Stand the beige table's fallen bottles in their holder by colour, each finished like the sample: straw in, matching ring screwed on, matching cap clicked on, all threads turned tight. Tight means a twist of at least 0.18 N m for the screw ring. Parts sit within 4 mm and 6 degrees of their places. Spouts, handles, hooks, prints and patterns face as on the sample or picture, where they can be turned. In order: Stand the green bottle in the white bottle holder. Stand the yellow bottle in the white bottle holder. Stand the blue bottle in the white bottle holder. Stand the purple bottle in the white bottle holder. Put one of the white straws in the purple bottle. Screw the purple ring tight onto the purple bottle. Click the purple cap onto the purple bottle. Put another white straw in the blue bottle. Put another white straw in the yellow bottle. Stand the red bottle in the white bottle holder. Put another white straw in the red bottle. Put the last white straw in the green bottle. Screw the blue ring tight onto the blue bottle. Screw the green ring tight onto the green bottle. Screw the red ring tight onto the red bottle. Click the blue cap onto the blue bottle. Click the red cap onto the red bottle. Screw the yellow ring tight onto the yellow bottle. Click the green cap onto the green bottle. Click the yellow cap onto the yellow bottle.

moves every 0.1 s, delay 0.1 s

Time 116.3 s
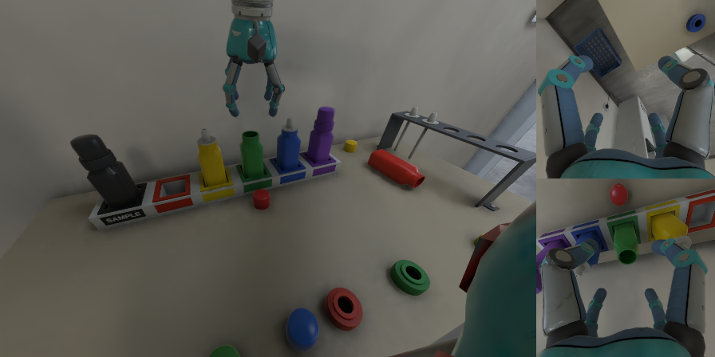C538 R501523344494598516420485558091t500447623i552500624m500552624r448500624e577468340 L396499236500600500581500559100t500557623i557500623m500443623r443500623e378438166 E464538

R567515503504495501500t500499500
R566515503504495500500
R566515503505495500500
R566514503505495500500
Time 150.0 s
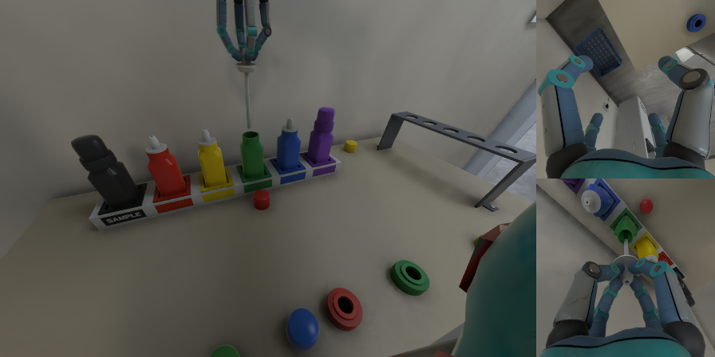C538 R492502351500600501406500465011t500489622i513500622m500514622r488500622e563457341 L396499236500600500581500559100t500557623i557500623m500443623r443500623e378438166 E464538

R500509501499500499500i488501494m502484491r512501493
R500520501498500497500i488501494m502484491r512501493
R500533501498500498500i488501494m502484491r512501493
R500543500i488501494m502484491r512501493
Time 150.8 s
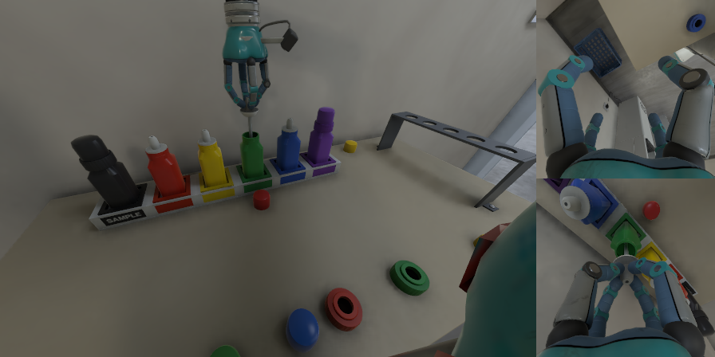C538 R491526352503600498406502465011t500489622i513500622m500514622r488500621e561469341 L396499236500600500581500558100t500557623i557500623m500443623r443500623e378438166 E464538

R500524500i489501494m502484491r512501493
R501517499i489501494m502484491r512501493
R501508499i489501495m502484491r512501494
R500502499i489501495m502484491r511501494
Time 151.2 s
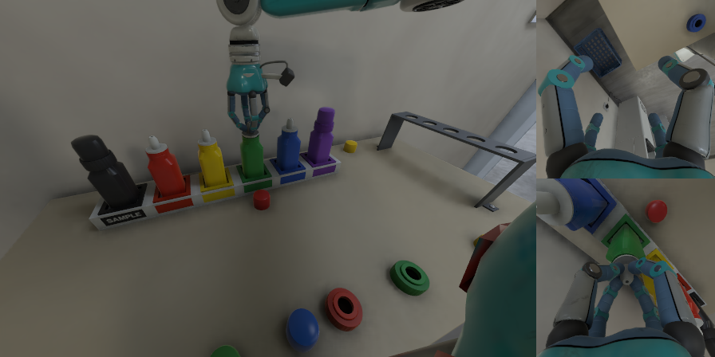C538 R491538352502600498406502465011t500489622i513500622m500514622r488500621e561475340 L396499236500600500581500559100t500557623i557500623m500443623r443500623e378438166 E464538

Ri489501495m502484491r511501494
Ri489502494m502484491r512501493
R500499500i489502494m502484491r512501493
Ri488502494m502484491r511501494
Ri489502495m502484491r511501494
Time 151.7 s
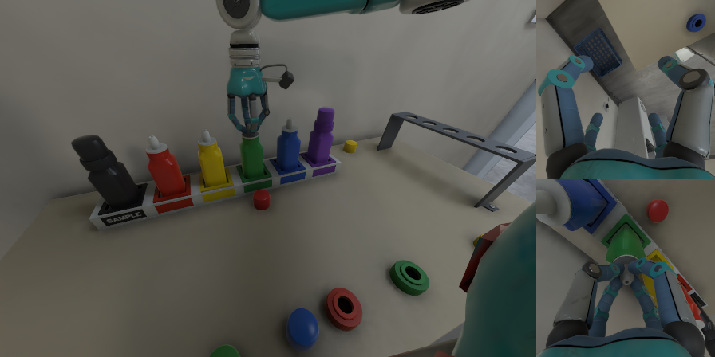C538 R491539352502600498406502465011t500489622i513500622m500514622r488500621e561475341 L396499236500600500581500559100t500557623i557500623m500443623r443500623e378438166 E464538

Ri489502495m502484491r511501494
Ri489502495m502484491r511501494
Ri488502494m502484491r511501494
Ri488502494m502484491r511501494
Ri488502494m502484491r511501494
Rt501509495i489501494m502485491r511501494 Lt500498500i499500500m500501500r501500500
Rt500504498i495501498m501492497r505501498 L505503501500498500500t500489500i491500500m500509500r509500500
Rt500499500i500500501m500500501r499500500 L512511503500494500500t500487500i488500500m500512500r512500500
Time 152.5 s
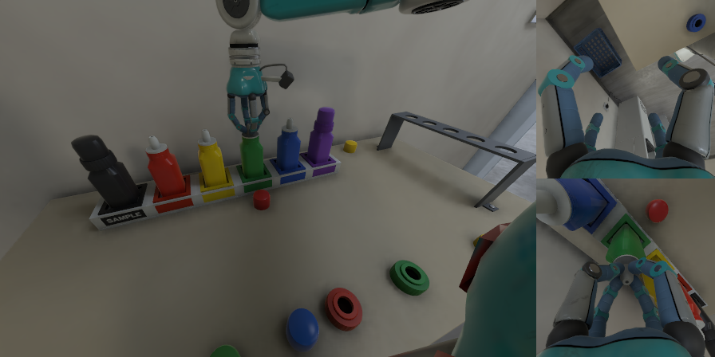C538 R491539352502600498406502465011t500489622i513500622m500514622r488500621e561475341 L396499236500600500581500559099t500556623i556500623m500444623r444500623e378438166 E464538

Rt500498500i502500500m500502500r498500500 L522521507500489500500i488500500m500512500r512500500
Rt500499500i501500500m500500499r500500499 L531531512500484500500i489500500m500511500r511500500
R501495500m500500499r500500499 L538539516500480501500t500498500i495500500m500505500r505500500
R501488499t500498500i502500500m500502500r498500500 L543544519500477501500t500497500i495500500m500505500r505500500
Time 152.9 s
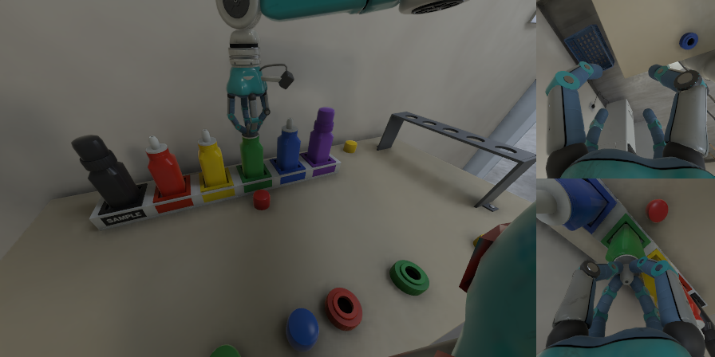C538 R491539352502600498406502465015t500487622i515500622m500515622r487500621e561475341 L407510241500600500568501573074t500544623i543500623m500457623r457500623e376441174 E464538

R503477495t500491500i509500500m500509500r490500501 L545546518501476500500t500496500e500524558
R507469490m500510500 L547546513501476500500t500496499i493500499m500507499r507500499
R512467485501500501500i506500501m500506501 L549546507501476500500t500483496i475500493m500525493r525500493
R515472479501500502500t500497501r497500501 L550546503501475501500t500493499i490500498m500510498r510500498
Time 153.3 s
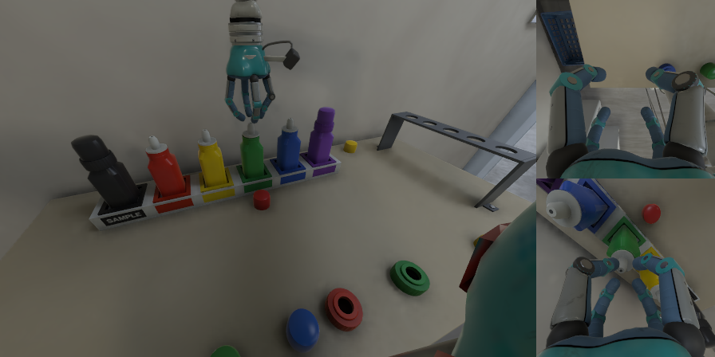C538 R493529349502600498406501465030t500479623i522500622m500523622r479500622e563471341 L427531248500600500539500592064t500540623i538500623m500462623r462500623e376451199 E464538

R514479480r499500501 L550546498501476501500t500502501i505500501m500495501r495500501
R511486484500500501500 L550547490500477500500
R507492491 L546546487501480500500
R503496496 L538544488501483500500e525551520
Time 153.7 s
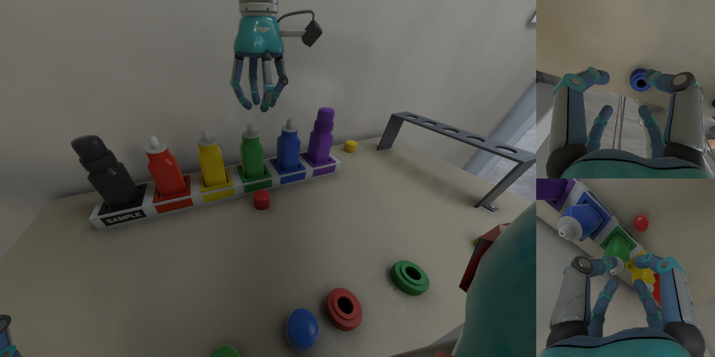C538 R498521342500600500406500465033t500477623i523500623m500524623r477500623e570466341 L448552245500600499506501600060t500538623i536500623m500464623r464500623e383473219 E464538

L526537493501488500500
L514527496500494500500
L505515498500498500500
hold
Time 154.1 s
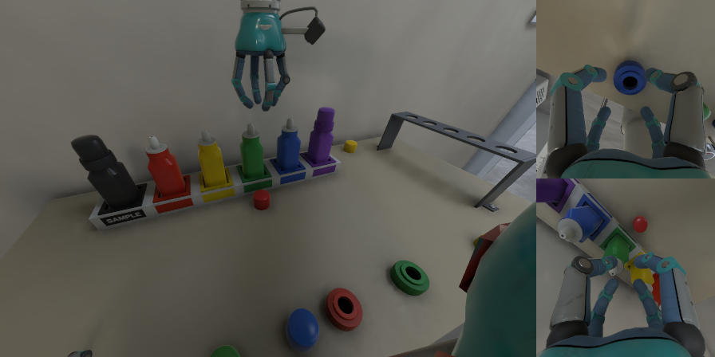C538 R499521342500600499406500465033t500477623i523500623m500523623r477500623e571466341 L458567243500600500491500600064t500539623i539500623m500461623r461500623e391490225 E464538

L500500500
hold
hold
L500503502
L499510507
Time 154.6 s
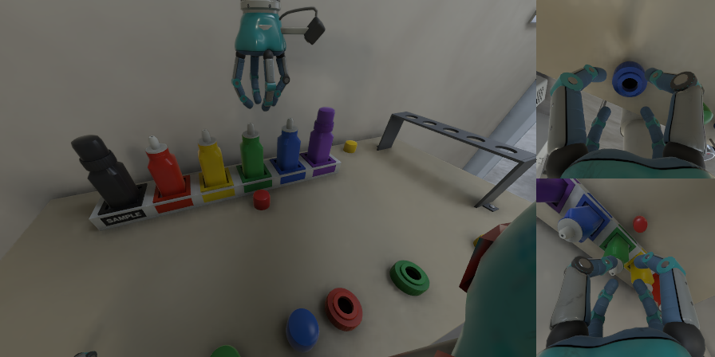C538 R499521342500600499406500465033t500477623i523500623m500523623r477500623e571466341 L458568243500600500491500600064t500539623i539500623m500461623r461500623e392492224 E464538

L499515508
L499517504
L500513500
hold
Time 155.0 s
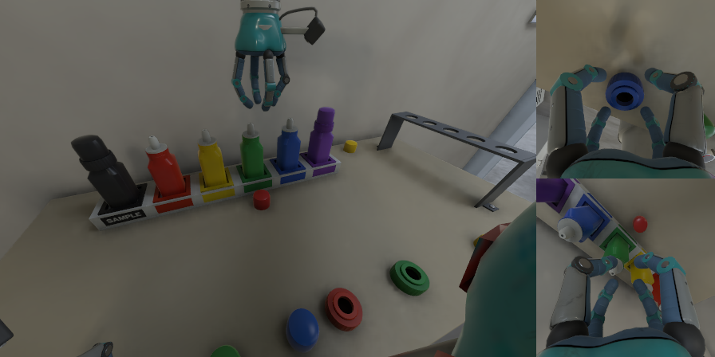C538 R499521342500600499406500465033t500477623i523500623m500523623r477500623e571466341 L458575246500600500491500600064t500539623i539500623m500461623r461500623e393496224 E464538

hold
Lt500499500i499500500m500501500r501500500
L500499500t500491500i491500500m500509500r509500500
Lt500488500i488500500m500512500r512500500
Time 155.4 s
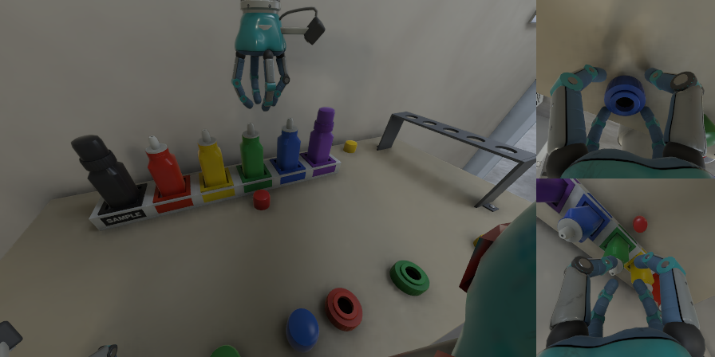C538 R499521342500600499406500465033t500477623i523500623m500523623r477500623e571466341 L458575246500600500491500600063t500538623i538500623m500462623r462500623e394496224 E464538

Lt500489500i488500500m500512500r512500500
Lt500495499i493500499m500507499r507500499
Lt500491496i486500495m500514495r514500495
Lt500485493i478500490m500523490r522500490
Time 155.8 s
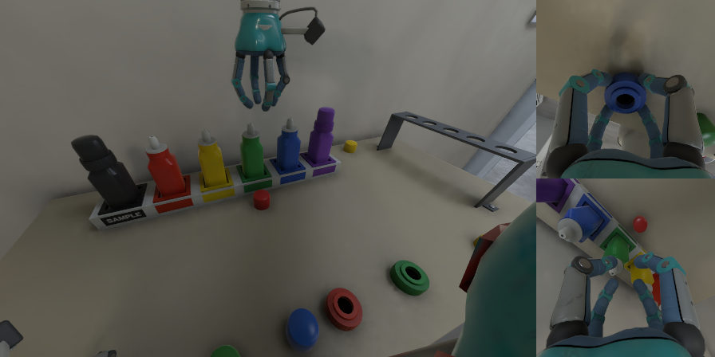C538 R499521342500600499406500465033t500477623i523500623m500523623r477500623e571466341 L458575246500600500491500600048t500530624i530500624m500469624r469500624e393496224 E464538

Lt500484493i478500490m500523490r523500490
hold
Lt500486495i479500491r522500491
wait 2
L501493499
L501483499
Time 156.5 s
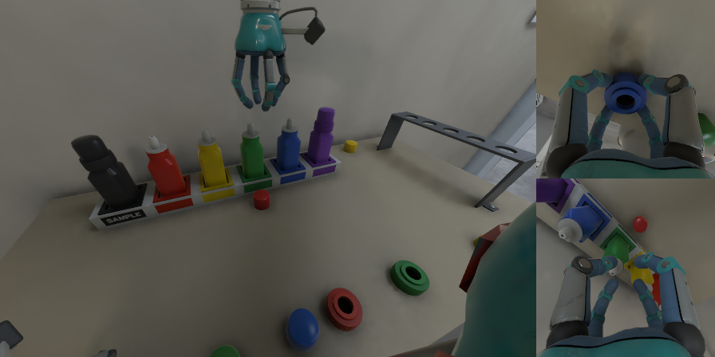C538 R499521342500600499406500465033t500477623i523500623m500523623r477500623e571466341 L458575246500600500491500600045t500529622i529500623m500470623r470500623e394496224 E464538

L500469501e495480506
L500456504e494471509
L500447507e494466509
L500441508e494462508
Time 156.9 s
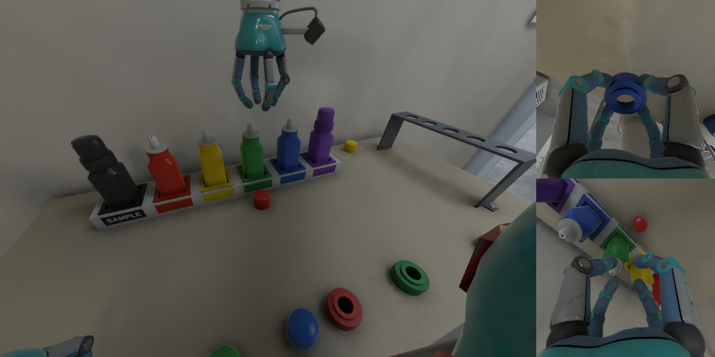C538 R499521342500600499406500465033t500477623i523500623m500523623r477500623e571466341 L458560247500600500491500600045t500529622i529500623m500470623r470500623e391488226 E464538

L501438510e496459508
L502436511e497456507
L503439510
L503447508
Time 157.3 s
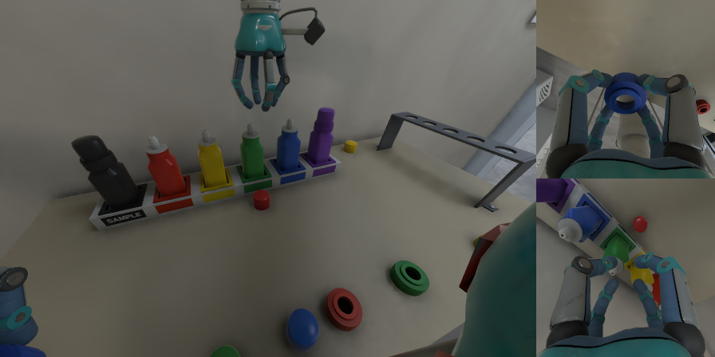C538 R499521342500600499406500465033t500477623i523500623m500523623r477500623e571466341 L458534251500600500491500600045t500529622i529500623m500470623r470500623e390470229 E464538

L502459505
L501471504
L501483502
hold
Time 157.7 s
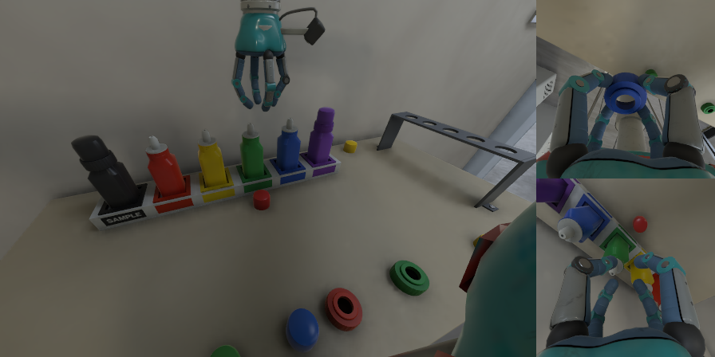C538 R499521342500600499406500465033t500477623i523500623m500523623r477500623e571466341 L459518254500600500491500600045t500529622i529500623m500470623r470500623e390458230 E464538

hold
hold
hold
B500500499
B497500494
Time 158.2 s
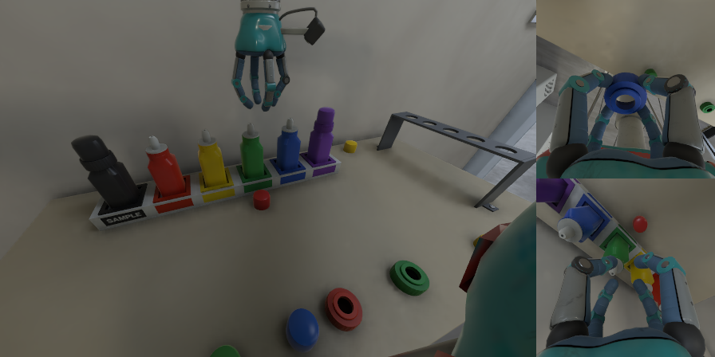C538 R499521342500600499406500465033t500477623i523500623m500523623r477500623e571466341 L459517254500600500491500600045t500529622i529500623m500470623r470500623e390457230 E464538

B493500484
B488500471
R503498498 B484500460
L501498499 B479499450
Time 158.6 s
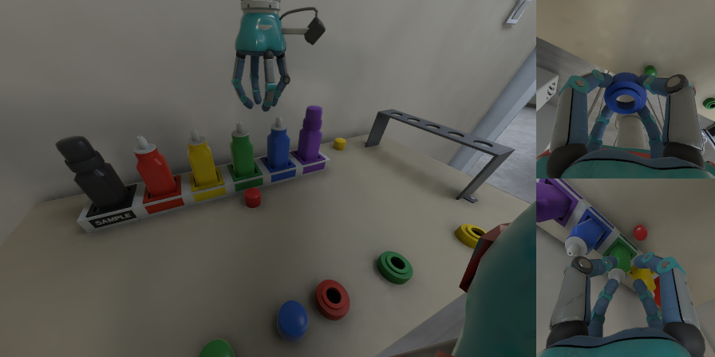C539 R499521342500600499406500465033t500477623i523500623m500523623r477500623e569466342 L459518254500600500491500600045t500529622i529500623m500470623r470500623e390457230 E464538

B476498440
R501498499 L501499500 B473497427
B470496416
R501499500 B468495405
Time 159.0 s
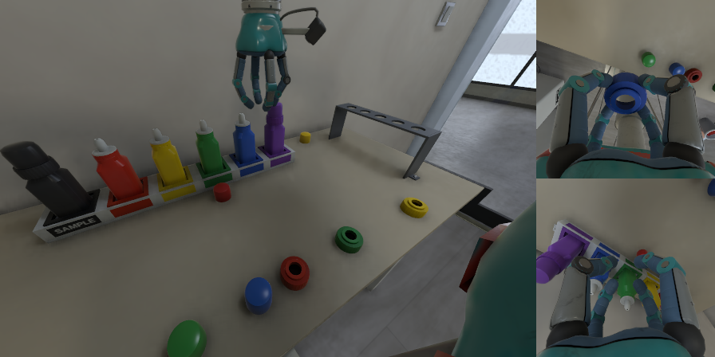C538 R499521342500600499406500465033t500477623i523500623m500523623r477500623e568466343 L459518254500600500491500600045t500529622i529500623m500470623r470500623e389457230 E464538

B466494397
R501499500 B466493394
L500499500 B466491394
B467489397
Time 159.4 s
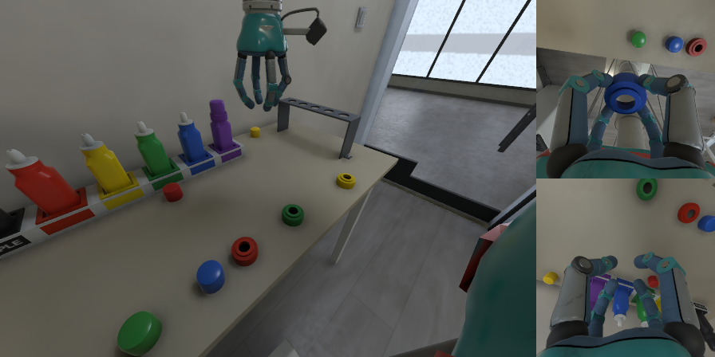C538 R499521342500600499406500465033t500477623i523500623m500523623r477500623e567466344 L459518254500600500491500600045t500529622i529500623m500470623r470500623e389457229 E464538

B469487400
L500499500 B472485405
B475483411
B480481419
